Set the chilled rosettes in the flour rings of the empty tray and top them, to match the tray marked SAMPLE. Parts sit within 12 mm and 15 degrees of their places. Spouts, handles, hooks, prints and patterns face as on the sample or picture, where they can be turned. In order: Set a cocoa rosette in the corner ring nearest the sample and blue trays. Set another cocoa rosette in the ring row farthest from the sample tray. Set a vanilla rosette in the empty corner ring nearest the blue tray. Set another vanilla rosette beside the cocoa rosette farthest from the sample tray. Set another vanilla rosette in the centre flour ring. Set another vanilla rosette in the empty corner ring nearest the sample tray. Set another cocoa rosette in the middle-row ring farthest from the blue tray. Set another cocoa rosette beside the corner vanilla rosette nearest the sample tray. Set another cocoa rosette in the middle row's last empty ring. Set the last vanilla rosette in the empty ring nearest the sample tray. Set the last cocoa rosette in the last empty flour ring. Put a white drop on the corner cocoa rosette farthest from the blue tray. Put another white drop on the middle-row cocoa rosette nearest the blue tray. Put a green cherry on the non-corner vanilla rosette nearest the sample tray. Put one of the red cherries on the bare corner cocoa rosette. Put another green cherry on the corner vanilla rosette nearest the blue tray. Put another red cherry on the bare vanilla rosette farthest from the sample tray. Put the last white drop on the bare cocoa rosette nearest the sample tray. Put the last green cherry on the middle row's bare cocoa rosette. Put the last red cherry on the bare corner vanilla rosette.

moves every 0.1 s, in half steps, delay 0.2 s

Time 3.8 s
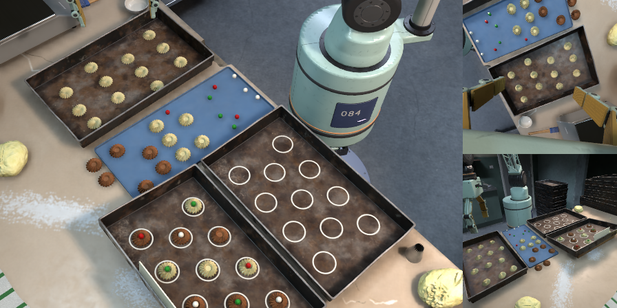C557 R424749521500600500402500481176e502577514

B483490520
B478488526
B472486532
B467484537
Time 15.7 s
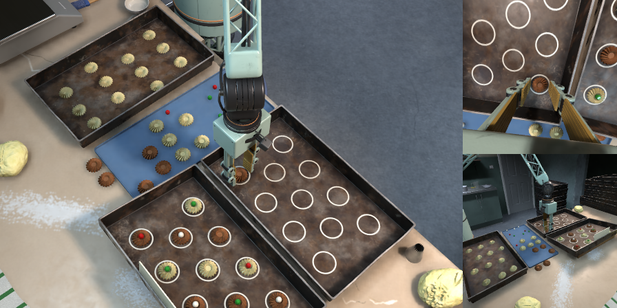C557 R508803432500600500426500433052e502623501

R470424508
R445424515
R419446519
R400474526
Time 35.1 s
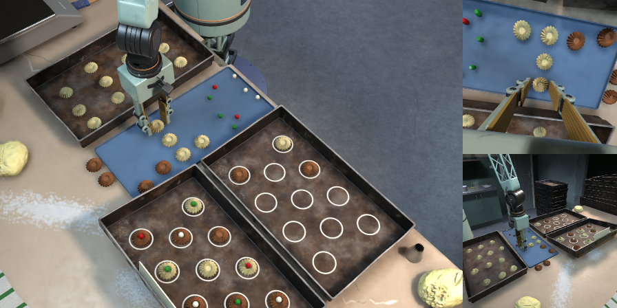C557 R447803473500600500426500433053e458609516

hold
hold
hold
hold
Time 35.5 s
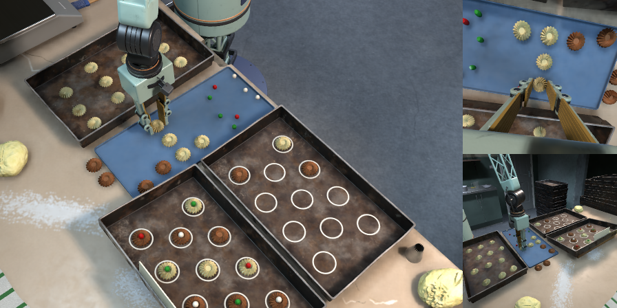C557 R447803473500600500426500433039e459609516

hold
hold
R502486499
R507468496
R524452490
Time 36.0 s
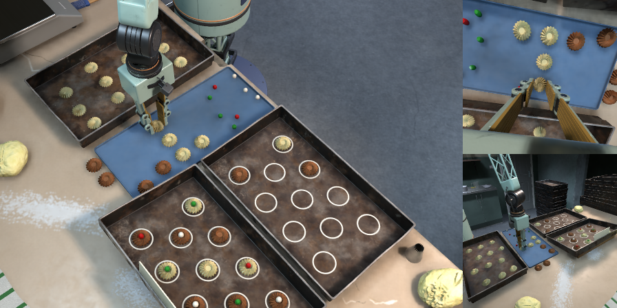C557 R447803473500600501426500433036e459609516

R543446482
R568450470
R584458463
R597474456
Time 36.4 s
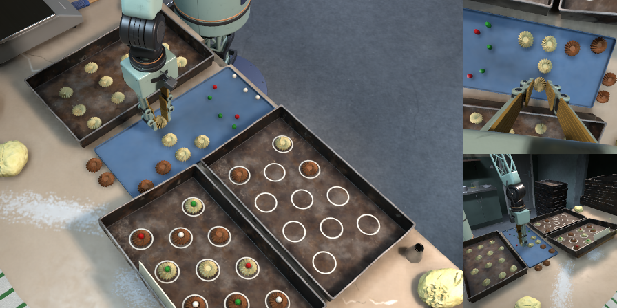C557 R452795471500600500426500433036e463603520

R602484454
R603492456
R603496456
R603500456
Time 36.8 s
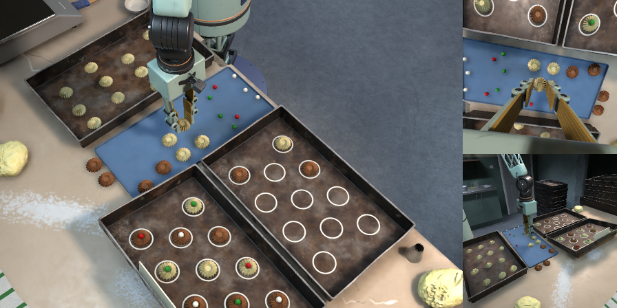C557 R473788461499600501426500433036e481601519

R604500454
R603502456
R603502456497502497500
R604502454
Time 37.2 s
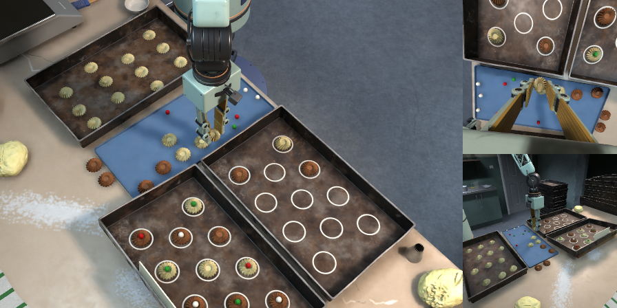C557 R494787452498600501426500433036e495605516

R604502454
R601502455
R601502455
R604500454
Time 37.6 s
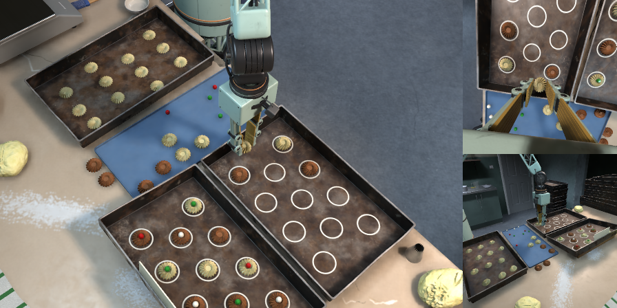C557 R513788444498600501425499433036e505608514

R604502454
R604502454
R601504455
R601508455
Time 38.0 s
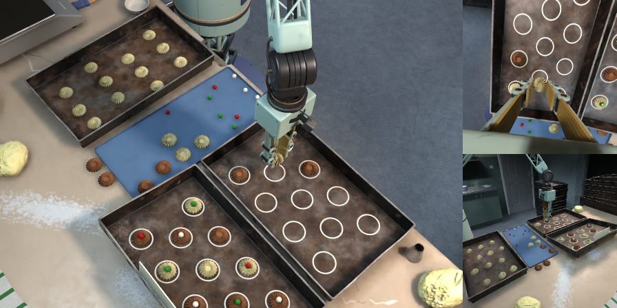C557 R534788435498600501425499434036e518614510

R599512455
R597520456
R589530460499502498500
R575540466
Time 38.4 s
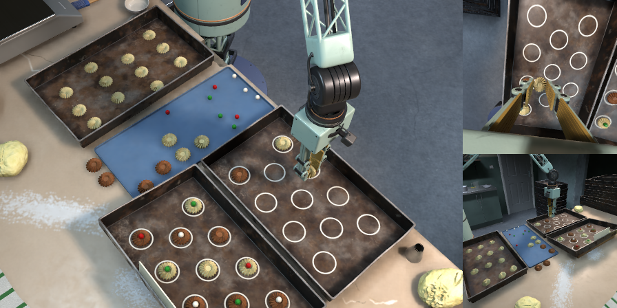C557 R558789424498600501425500434036e533626506

R558546474
R537546482
R520540489
R506532495
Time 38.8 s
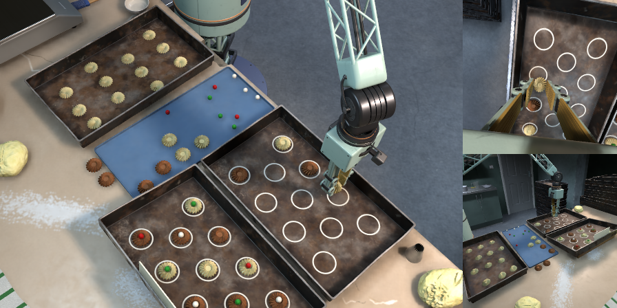C557 R571796419498600502425500434036e541636502

R502522499
R500514500
R500508500499500498500
hold
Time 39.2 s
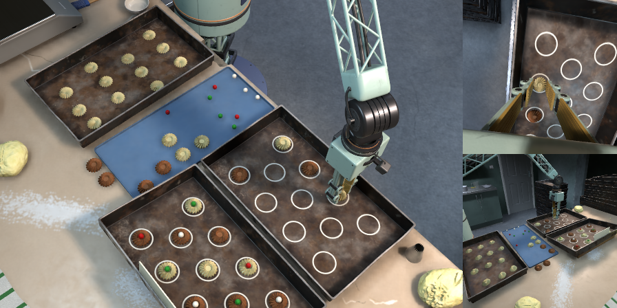C557 R574803417499600501425500434036e543641500

hold
R500500500500500500517
hold
hold
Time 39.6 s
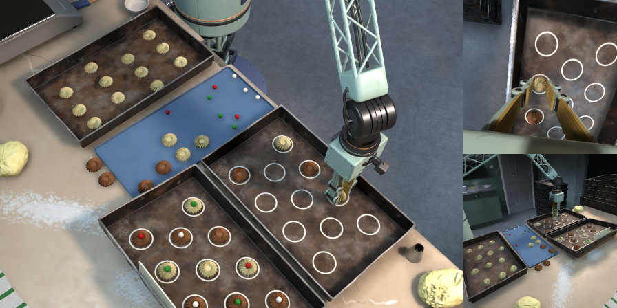C557 R574804417500600500425500434036e542641500

hold
hold
hold
R498498499
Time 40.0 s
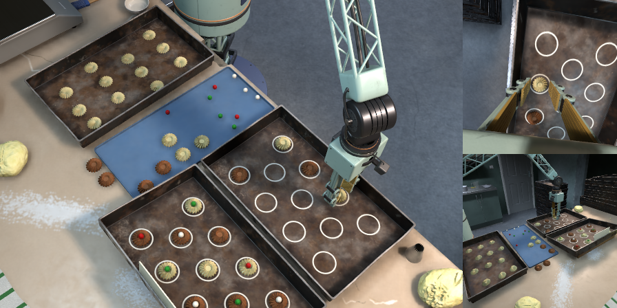C557 R574804417500600500425500434053e542641500

R498486499
R498470501
R485452508
R468442515
R441444524
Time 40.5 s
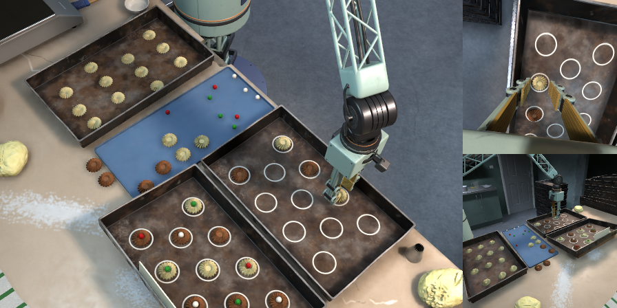C557 R573798418500600500425500434053e541637502

R418456536
R404474542
R401482545
R401490545
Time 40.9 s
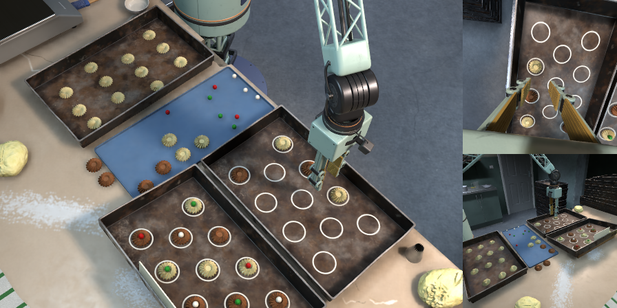C557 R560790423500600499425500434053e534627506

R399494545
R399498545
R399500545
R398500546
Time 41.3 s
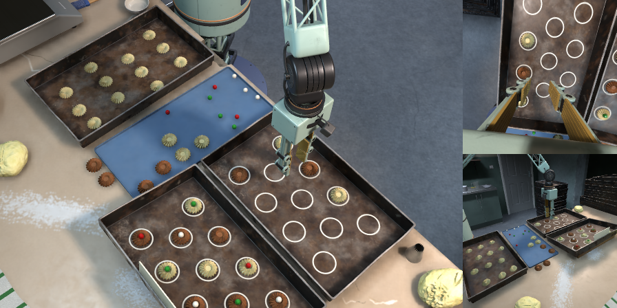C557 R537787434501600499425500434053e519614511

R399500545
R401500545
R401502545
R399500545
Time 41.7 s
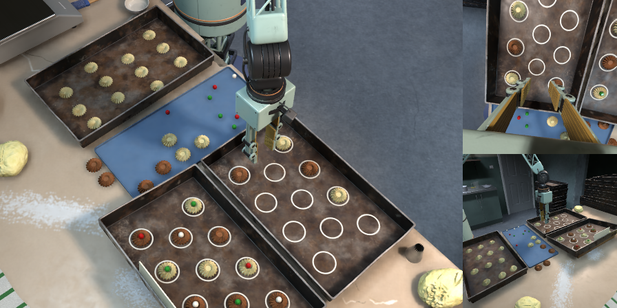C557 R519788442501600499425501434053e509609513

R399500543
R404504542
R409508539
R421518534
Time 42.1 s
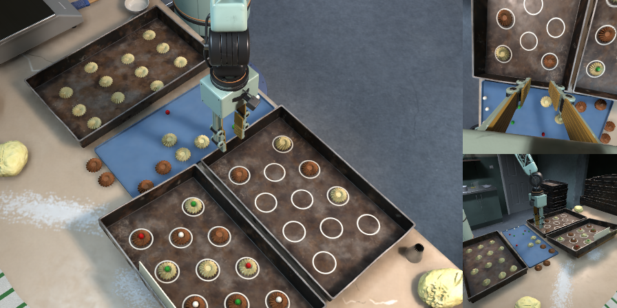C557 R498788451501600500425501434053e496605516

R435526528
R456530522
R471530512
R486524506
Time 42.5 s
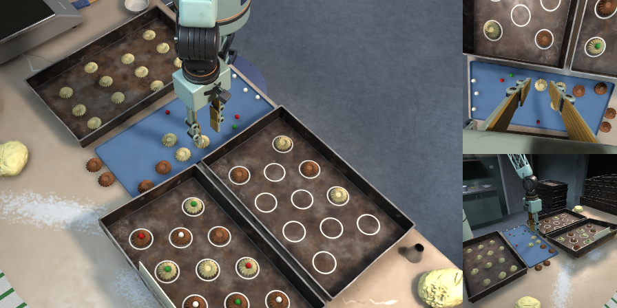C557 R482792458501600500425501434053e484604516

R493520502
R499512502
R500508500
R500504500
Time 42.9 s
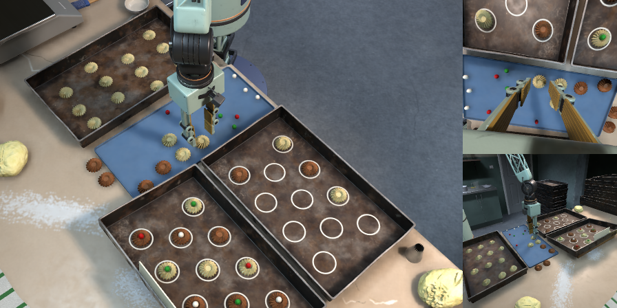C557 R480796459501600500425501434053e483607514

hold
hold
hold
R502516501
R504530501
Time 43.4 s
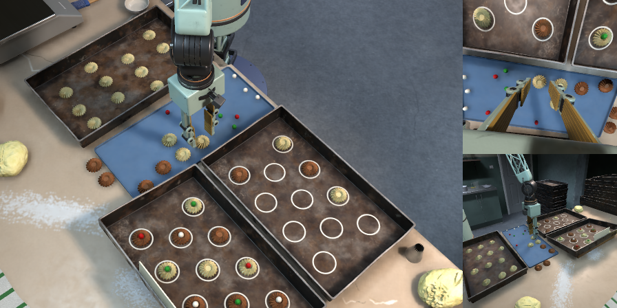C557 R480797459500600500425500434053e483608513

R504534501
R502524501
hold
R498504499
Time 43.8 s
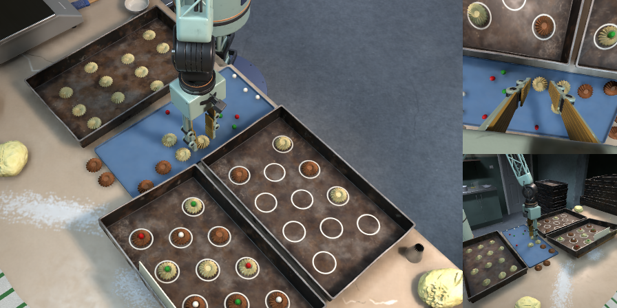C557 R481802459500600501425500434053e483611510

hold
R500500500498500499482
hold
R500500500500500500500
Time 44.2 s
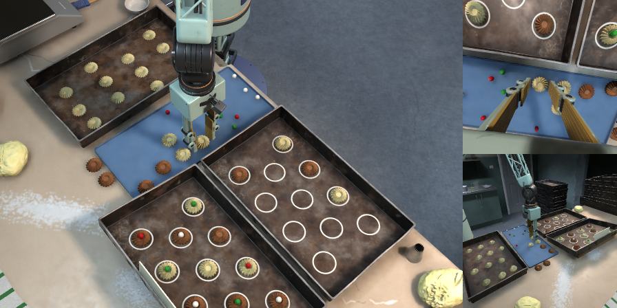C557 R480803459500600500425500434052e483612510

hold
R500500500
hold
hold
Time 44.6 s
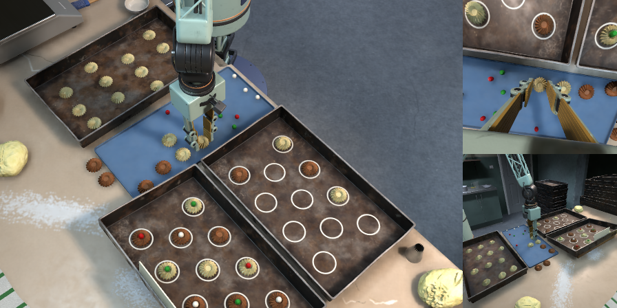C557 R480803459500600500425500434038e483612510

hold
R500484500
R502464499
R507438496
R518428489
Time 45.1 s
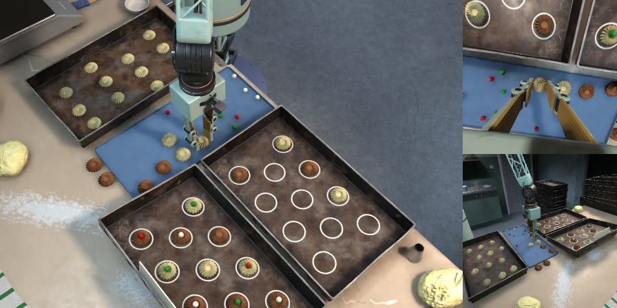C557 R480802459500600500425500434036e483611510

R545440470
R573464451
R594490439
R599498436
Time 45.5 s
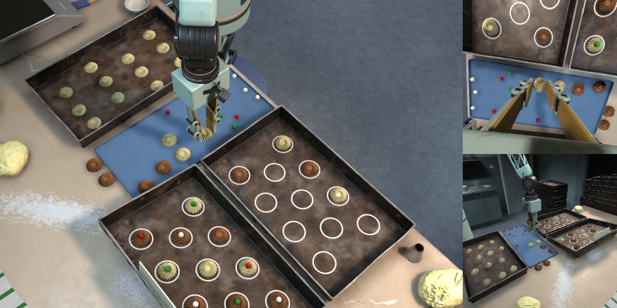C557 R487788455500600499425500434036e489603517

R599500434
R599502434
R601504435
R599502434
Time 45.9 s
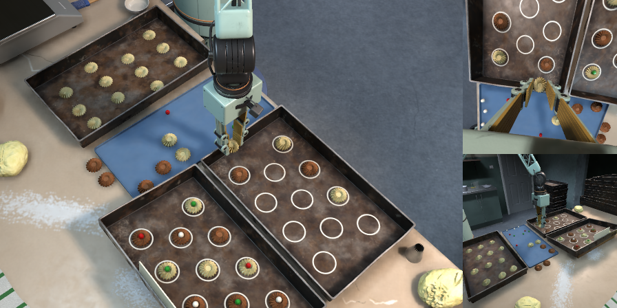C557 R507787442499600501425500434036e503610512

R599506436
R599510436
R596520437
R591526440
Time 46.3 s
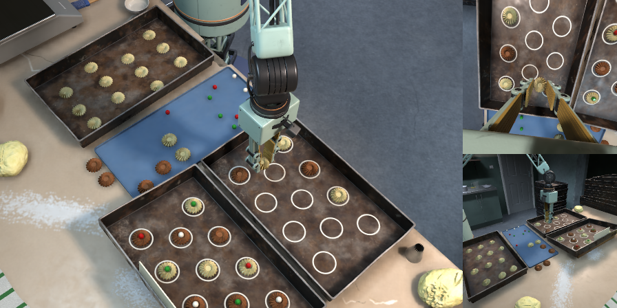C557 R524788431499600501425500434036e512616508

R578538449
R565546459
R542548471
R524544482
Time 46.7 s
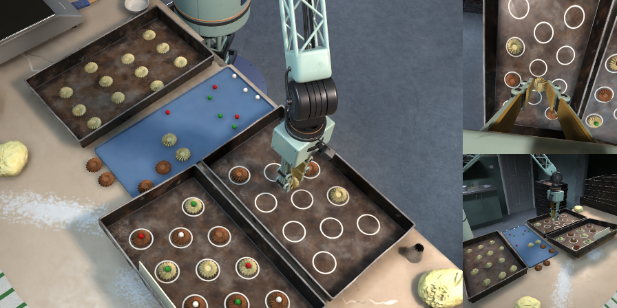C557 R545794418499600502425500434036e525631500

R511534491
R505526497
R500516500
R500510500
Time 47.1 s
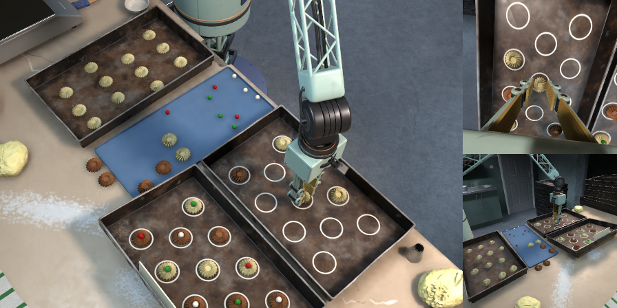C557 R550802414499600501425500434036e528637497

hold
hold
R500500500500500500516
hold
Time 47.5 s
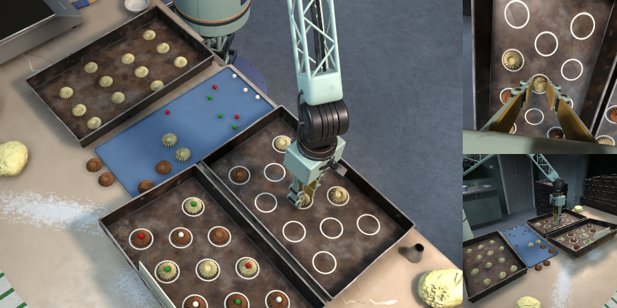C557 R550804414500600500425500434036e527637497

hold
hold
hold
hold
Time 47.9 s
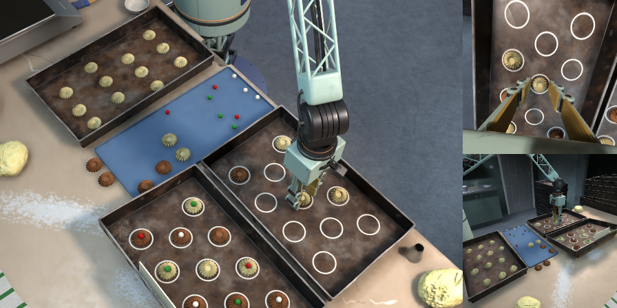C557 R550804414500600500425500434053e527638497

R500498500
R500486500
R498468501
R486446504
R472436510
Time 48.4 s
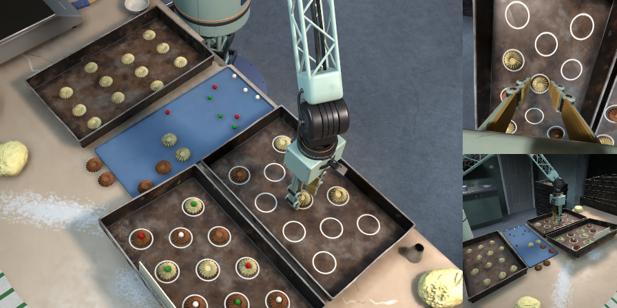C557 R550801415500600500425500434053e527635498

R446436521
R423446533
R405462538
R397476542
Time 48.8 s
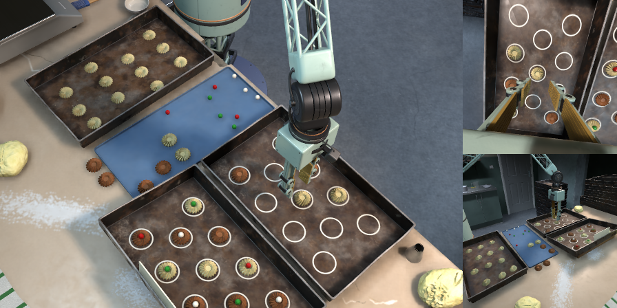C557 R540788419500600499425500434053e520624504

R395488541
R395494543
R395496541
R395500543
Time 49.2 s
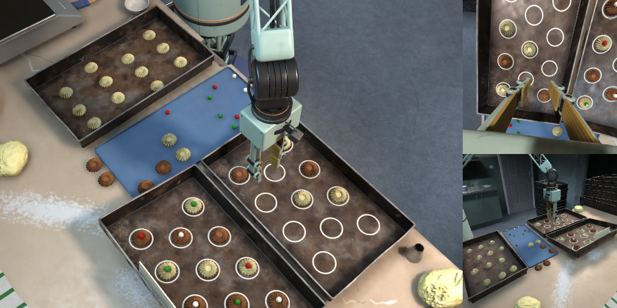C557 R518785427501600499425500434053e507614509

R395500543
R397500544
R397500544
R395502541
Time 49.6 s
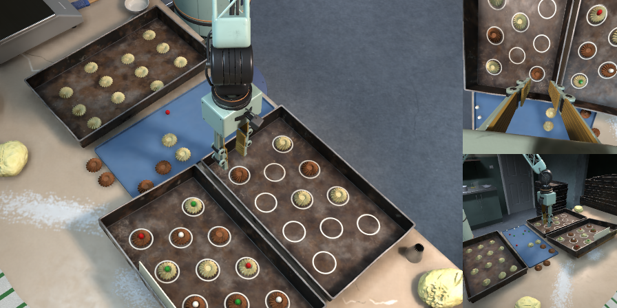C557 R497784436501600499425500434053e494609512

R398504540
R405510538
R424524531
R441538524
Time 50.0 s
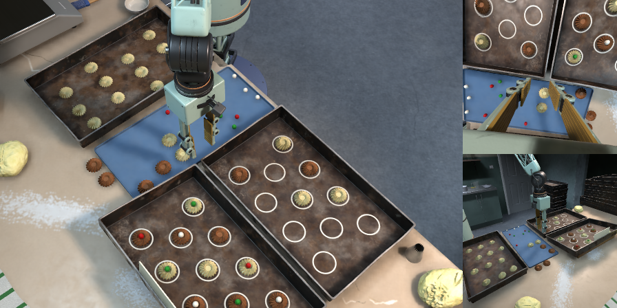C557 R478785444501600499425501434053e484606515

R466546515
R481544507
R495532503
R498522501
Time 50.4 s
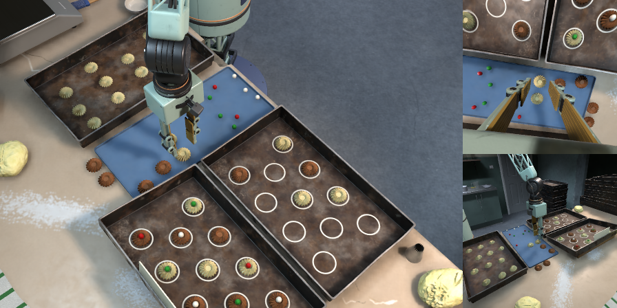C557 R467794448501600500425501434053e475610512

R499514502
R500508500
hold
hold
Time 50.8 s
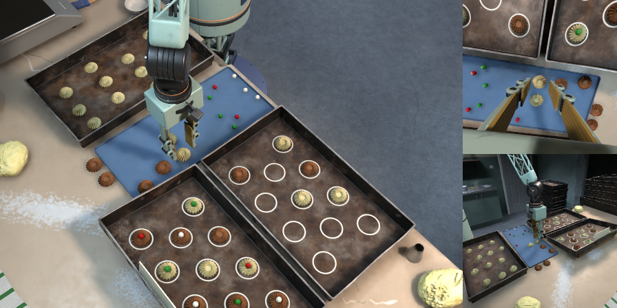C557 R467797448500600500425500434053e475612510

R502516501
R504532501
R502534501
R500524500
hold
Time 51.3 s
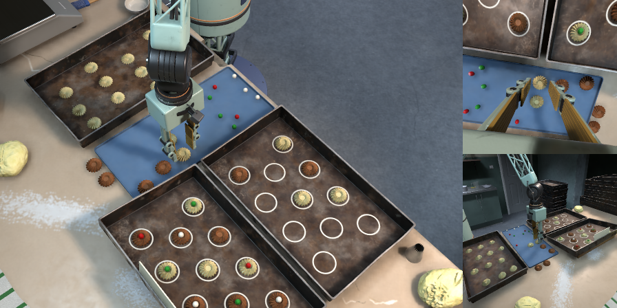C557 R468801448500600501425500434053e475615507

hold
R500500500
R500500500500500500482
hold
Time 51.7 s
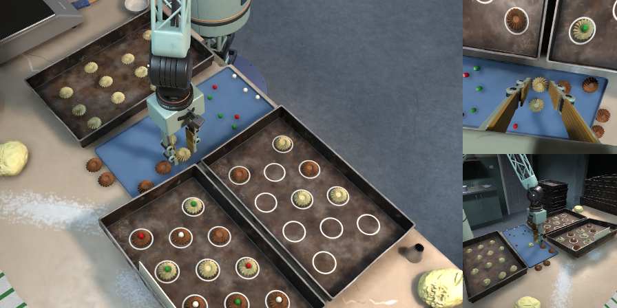C557 R467803449500600500425500434053e475616507

hold
hold
hold
hold
hold
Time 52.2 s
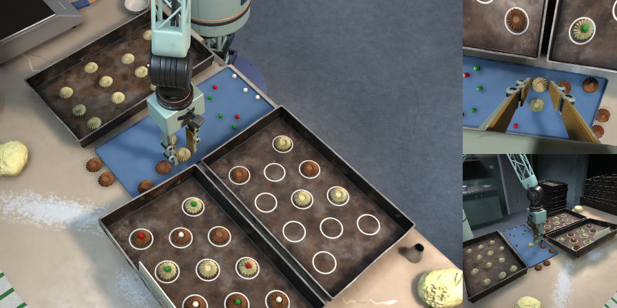C557 R467803449500600500425500434053e475616507

hold
hold
hold
hold
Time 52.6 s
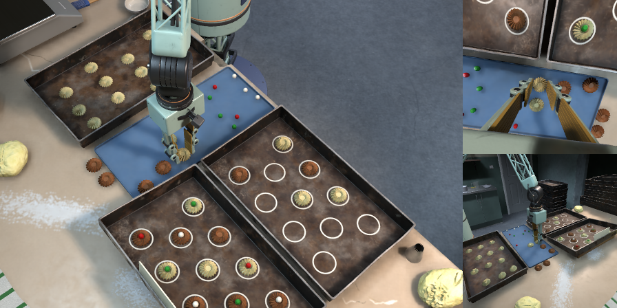C557 R467803449500600500425500434038e475616507

hold
R501484498
R501466498
R503440497
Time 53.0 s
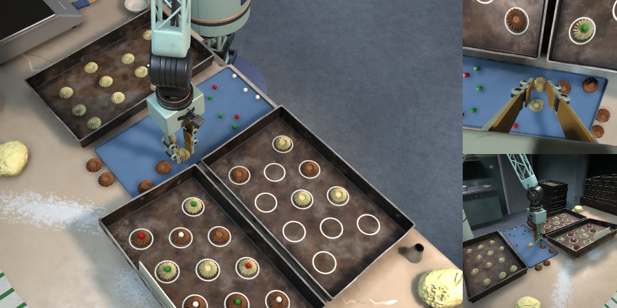C557 R467803449500600500425500434036e475616507

R511426493
R530426476
R550440459
R570468440
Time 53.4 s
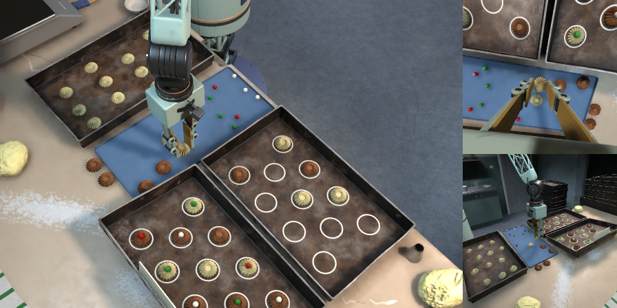C557 R469790447500600500425500434036e477607514

R582488429
R590502425
R590504425
R590502425
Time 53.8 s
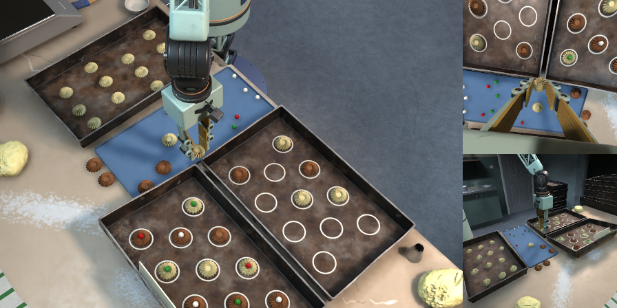C557 R481784437500600501425500434036e485609512

R588502422
R588504424
R590502425
R590502425
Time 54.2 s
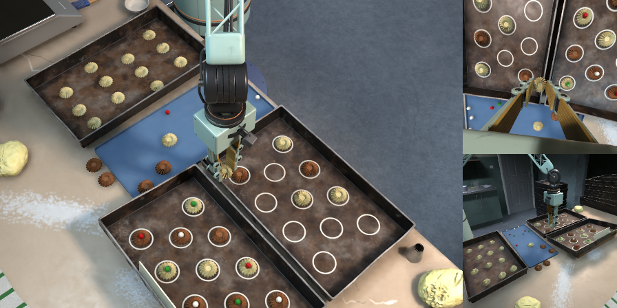C557 R502784419499600502425501434036e499620503

R588502424
R588504424
R587504426
R588504424
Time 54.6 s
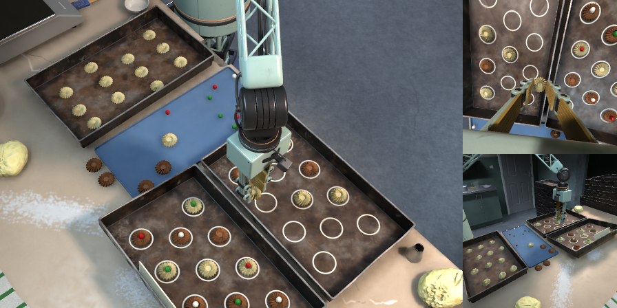C557 R520784404499600502425501434036e510632496

R588506424494502498500
R588512424
R587518426
R585530427
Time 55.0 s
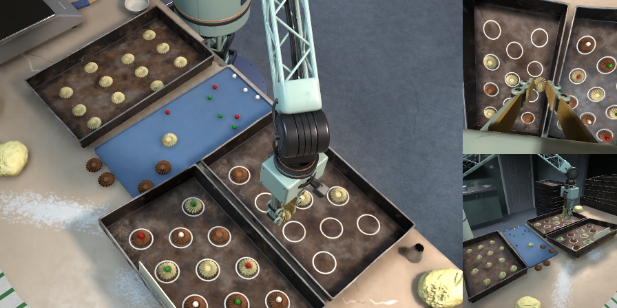C557 R536784391499600502424500435036e517644491

R577542431
R563554444497500497500
R546560458
R527558473
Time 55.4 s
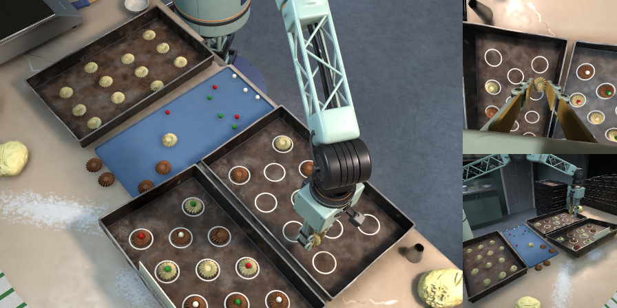C557 R553789376499600502424500435036e527667484

R517550484
R507536492
R502526494
R501516498
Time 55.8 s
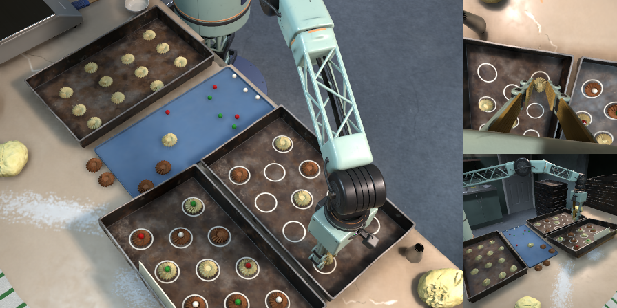C557 R560800370499600502424501435036e531687480

R501510498
R501504498498500499500
hold
hold
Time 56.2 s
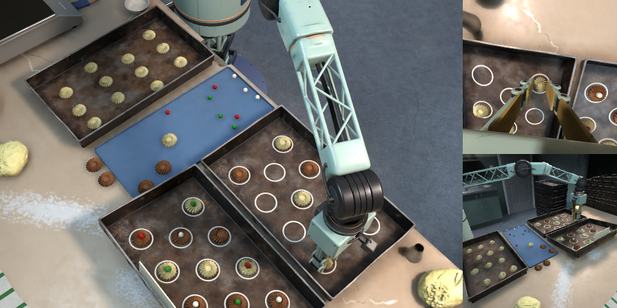C557 R560804370500600501424500435036e531688480

hold
R500502500500500500516
hold
hold
